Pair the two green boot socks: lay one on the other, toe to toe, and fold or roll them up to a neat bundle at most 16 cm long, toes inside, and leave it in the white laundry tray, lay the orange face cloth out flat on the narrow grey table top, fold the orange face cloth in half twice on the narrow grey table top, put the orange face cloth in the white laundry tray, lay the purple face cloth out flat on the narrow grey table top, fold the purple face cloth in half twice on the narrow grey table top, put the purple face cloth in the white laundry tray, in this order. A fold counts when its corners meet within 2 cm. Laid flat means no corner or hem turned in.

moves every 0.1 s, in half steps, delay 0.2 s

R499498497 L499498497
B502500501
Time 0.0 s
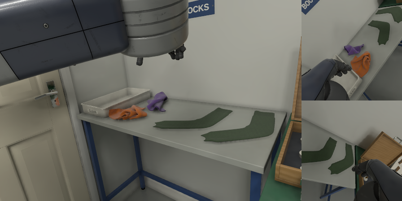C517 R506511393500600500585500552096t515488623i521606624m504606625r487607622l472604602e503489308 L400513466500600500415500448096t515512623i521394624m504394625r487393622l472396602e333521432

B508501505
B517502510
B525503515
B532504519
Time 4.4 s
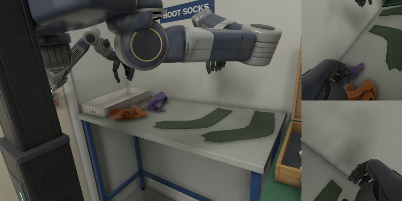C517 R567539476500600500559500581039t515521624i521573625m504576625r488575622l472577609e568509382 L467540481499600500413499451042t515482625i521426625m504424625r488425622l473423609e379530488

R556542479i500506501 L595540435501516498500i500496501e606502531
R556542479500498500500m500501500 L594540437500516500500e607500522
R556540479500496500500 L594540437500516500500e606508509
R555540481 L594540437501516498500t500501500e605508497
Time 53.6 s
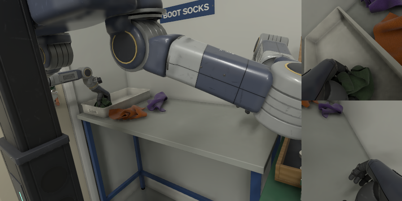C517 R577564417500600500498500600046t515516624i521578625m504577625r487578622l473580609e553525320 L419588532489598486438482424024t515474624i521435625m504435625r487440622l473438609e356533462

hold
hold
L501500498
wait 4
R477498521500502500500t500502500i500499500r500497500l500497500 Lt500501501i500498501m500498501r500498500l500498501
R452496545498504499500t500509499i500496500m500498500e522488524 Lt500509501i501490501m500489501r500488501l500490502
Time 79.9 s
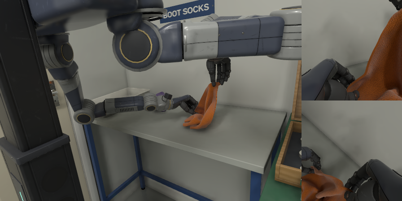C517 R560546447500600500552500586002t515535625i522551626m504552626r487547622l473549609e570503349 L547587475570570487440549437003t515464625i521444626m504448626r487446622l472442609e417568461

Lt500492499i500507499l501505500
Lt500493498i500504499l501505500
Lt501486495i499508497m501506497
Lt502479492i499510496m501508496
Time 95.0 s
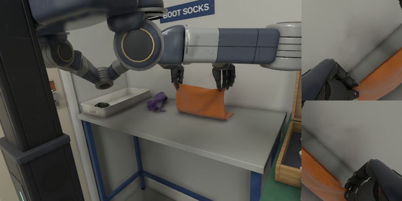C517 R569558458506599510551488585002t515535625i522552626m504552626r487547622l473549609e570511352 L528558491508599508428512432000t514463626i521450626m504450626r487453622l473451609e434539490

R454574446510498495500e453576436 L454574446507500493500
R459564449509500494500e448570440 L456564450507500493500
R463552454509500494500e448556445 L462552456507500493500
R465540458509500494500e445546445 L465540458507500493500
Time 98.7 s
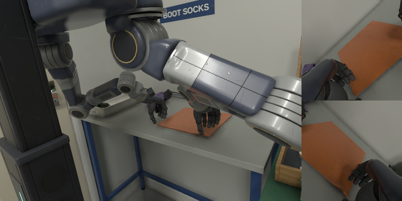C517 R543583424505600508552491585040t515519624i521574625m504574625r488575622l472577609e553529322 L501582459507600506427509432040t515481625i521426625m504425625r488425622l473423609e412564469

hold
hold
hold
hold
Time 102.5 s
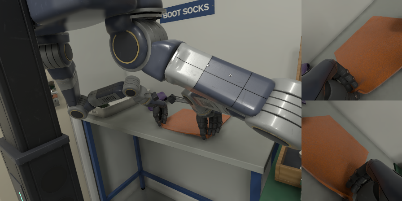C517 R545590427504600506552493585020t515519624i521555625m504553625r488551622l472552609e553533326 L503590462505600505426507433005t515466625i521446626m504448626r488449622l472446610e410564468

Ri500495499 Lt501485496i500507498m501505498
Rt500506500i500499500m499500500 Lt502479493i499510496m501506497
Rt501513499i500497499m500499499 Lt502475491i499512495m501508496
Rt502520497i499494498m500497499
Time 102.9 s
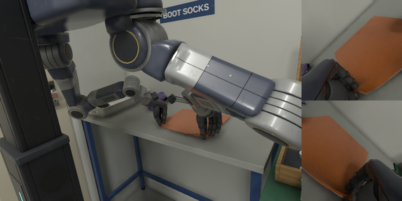C517 R546590427504600506552493585014t515519624i521549625m504547625r488547622l472549609e553533326 L503590462506600505426508433002t515466626i521448626m504449626r488453622l472451610e410564468

Rt502522495i499491496m501495498
Ri499491496
R499500497t501517496i499491496 L498504499m501507497
R503484502 L502488504
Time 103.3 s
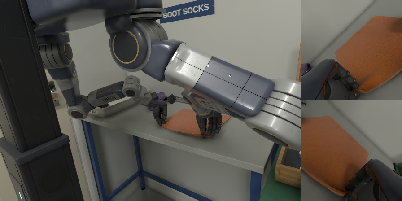C517 R545591427504600506552493585002t515529624i521547625m504545624r488547622l472549609e553533326 L503590462506600505426507433001t516465626i523449626m504449626r488453622l472451610e410564468

R509466508i499490496 L506468509
R510456511t502516495 L508456513
R506458509t502516495 L506458509
R501474506t501517495 L502474504t501477492
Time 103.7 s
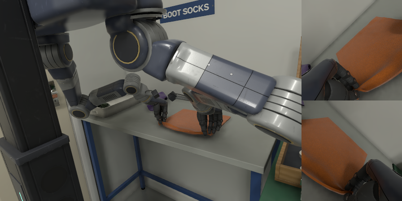C517 R547587428504600506552493585001t515531624i521548625m504545624r488547622l472549609e555531327 L504587464505600505426507433000t516464625i523449626m504449627r488453622l472451610e412564469

R499490502
Lm500508496
hold
R502496501 L499496502
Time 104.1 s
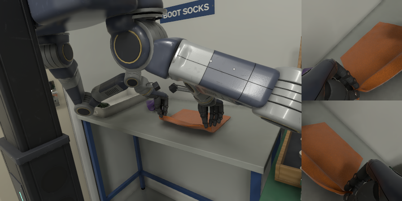C517 R548581429504600506552493585000t515531624i522547625m504545625r488547622l472549609e557528328 L506581465505600505426507433000t516464626i523448626m505449627r488453622l472451610e415562472

R510484511495502504500e522476524 L508484513497502505500e522482521
R519468522488502507500e539460547 L520470525491502511500e544468538
R529466533483502511500e542454561 L533466538487502516500
R536468540480502513500 L540468545485502519500
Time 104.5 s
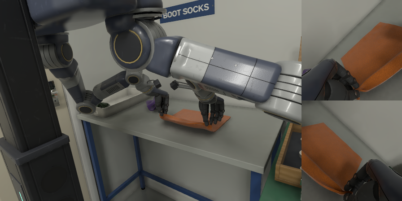C517 R549579431502600503553496585000t515531624i522547625m504545625r488547622l472549609e559526330 L507579467502600503425503433000t516463626i523448626m504449627r488453622l472451610e417561473

R542472546476502515500 L546472551481502521500
R544478550474504519500 L549478553480502523500
R546490554474504519500 L549490556480504523500
R546502554474502519500 L551502557480504523500
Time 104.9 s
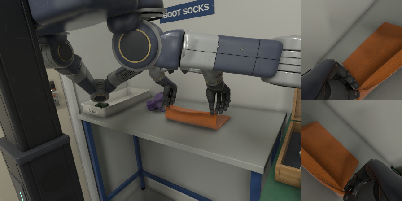C517 R558573440491599486554517582000t515531624i522547624m504545624r488547622l472549609e568516346 L516573477486599490426483435000t516463626i523448626m504449626r488453622l472451610e431550482

R544512550475502517500e504486593 L549512556480502523500
R542520546476504515500 L544520553481502521500
R536522540480504513500 L537524546482502520500
R530524534481502511500 L532526540486502517500
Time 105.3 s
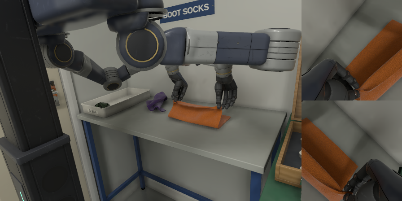C517 R568574451476591467552541575000t515531624i522546624m504545624r488547622l472549609e570512366 L527573489468591475429459442000t516464626i523449626m504449626r488453622l472451610e447538485

R524528525485502509500 L524530532490502512500
R517536518491502506500 L516538523495500508500
R511542512494502501500 L509544515499500504500
R507542507497500501500 L503544509501500503500
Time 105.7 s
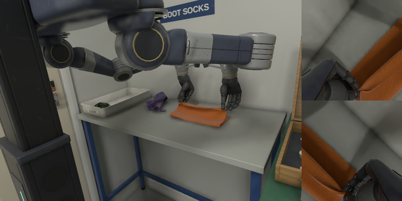C517 R574580458467583455548555568000t515530624i522546624m504545624r488547622l472549609e567513383 L534579496457583465434444449000t516464626i523449626m504449626r488453622l472451610e462527481

R502536504497500501500 L500536507
R500518500 L498518503500500500500
hold
hold
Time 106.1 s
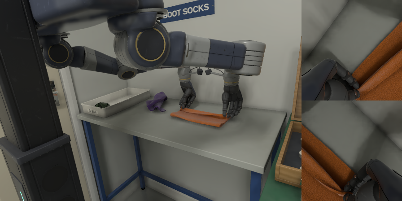C517 R575588459466582453548558566000t515530624i522546624m504545624r488547622l472549609e564518389 L536588498455582465436442449000t516464626i523449626m504450626r488453622l472451610e468525476

hold
R498498499
hold
R498496499 L492498497
R498496499
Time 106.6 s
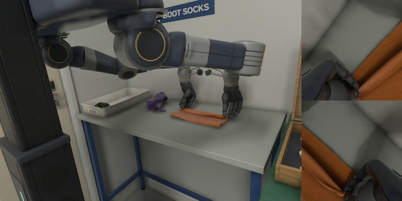C517 R575588459466582453548558566000t515530624i522546624m504545624r488547622l472549609e564518390 L536588498455582465436442449000t516464626i523449626m504450626r488453622l472451610e469524475

Re498494506
hold
hold
hold
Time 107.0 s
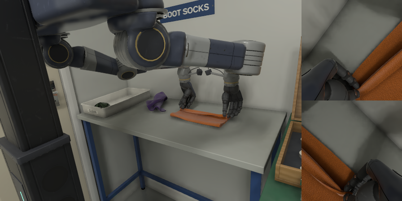C517 R576588459466582453548557566000t515530624i522546624m504545624r488547622l472549609e564517390 L535588498455582464436442449000t516464626i523449626m504450626r488453622l472451610e468525476

R500498500505500496500t502517495i498494497m500499499r499501500l500502500 L497496501503500495500t501480492i497510496m501505497r500499500l500499500
R501496503509500494500t501507497i499506501m499510501r499511501l498508501 L498494503507500490500t500492496i498499499m500495499r499491501l498490501
R499494502510500492500t500494500i501522503m499522502r499521501l498519502 L496494502509500489500t499510499i500480502m500482500r499474502l498477501
R500494500511500490500t500487500i501530502m500531503r500523500l500525500 L497496501509502489500t500519499i500478500m500478500r499473501l500474500
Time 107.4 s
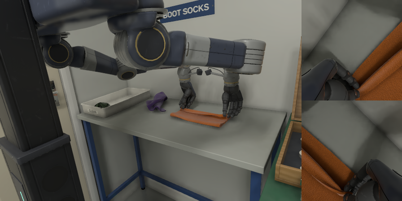C517 R576588460467583455549556567000t515530624i522546624m504545624r488547622l472549609e564517389 L536588498456583465435444449000t516464626i522449626m504449626r488453622l472451610e467526477

R501494503513500492500t500485500i499523499m500521500r501514499 L499496502507502490500t500521500i499482499m500485499r501485499l502483499e480508513
R501496503512500493500t500491500r501510499 L501494503507500490500t500512500i499490498m500490499r501493498l502492499
R501496503510500492500t500497500i499505499m500503499r500506499l501505499 L501496503508498488500t500504500i500493499m500495500l501497499
R501496503510500492500r500504500 L501496503508500488500i500497500
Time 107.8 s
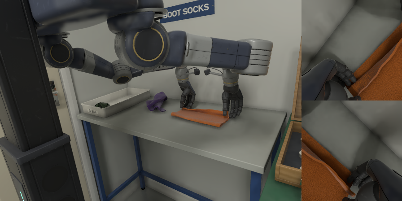C517 R577587461473588462552547571038t515520624i522572626m504574626r487571622l471574610e566517384 L536587499462588471430453446036t515479624i521429626m504429625r487426623l471424610e460530480

R501494503510500492500i500501500 L499494504508500491500i500500501
R501494503512500493500 L499496502508500491500i500501500
R501494503512500493500 L499496502508500488500
R503496502511500490500e504496486 L502494504509500487500
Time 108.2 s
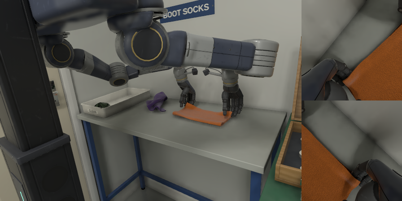C517 R578587462478592469555538575045t515517624i521577625m504577625r487577622l472579609e567517380 L537586501470592477427462443045t515483624i521423625m504424625r488424622l472422609e456533482

R508496510516500487500 L507496512514500483500
R513492516524500482500 L512494518517502478500
R514482519529494481500 L514482519517512473500
R513468513528486482500 L512468515519524471500
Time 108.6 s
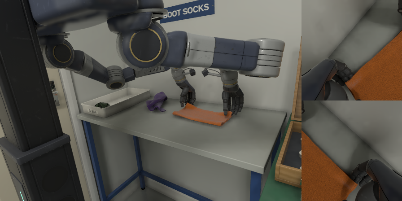C517 R580586464485597479557526578045t515517624i521577625m504577625r487577622l472579609e568517375 L539586503480597485424475441045t515483624i521424625m504424625r488424622l472422609e451537484

R506456494520480487500e505492456 L499460504513538477500e459506516
R500452474513474492500e506482447 L487458494507550485500
R499462450507468497500 L475470486504554491500
R498476430503466499500 L469486482499556494500
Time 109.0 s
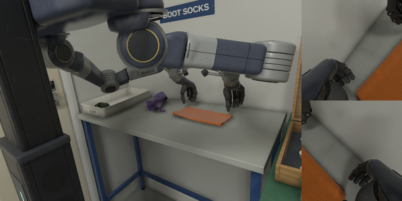C517 R583580466498600497551503586045t515517624i521577625m504577625r487577622l472579609e569518366 L542580506497600498411497454045t515483624i521424625m504424625r488424622l472422609e442541486

R499482421500466500500 L464496482498558496500
R499486418499466502500 L463498480499558494500
R500486416499466502500 L463498480499556494500
R500486416499466502500 L461500479498556496500
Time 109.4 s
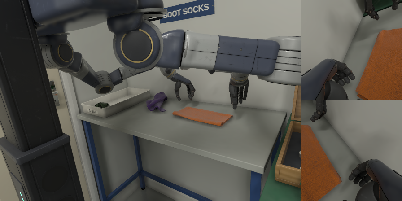C517 R583574453501600500528499596045t515517624i521577625m504577625r487577622l472579609e568516349 L536576503502600500400502495045t515483624i521424625m504424625r488424622l472422609e434542488

R499486418499466502500e478504443 L461500479498558496500
R497486420499468502500 L464500482498556496500
R500486431499474502500 L470500483498546496500
R499490447499478502500 L475500486499536497500
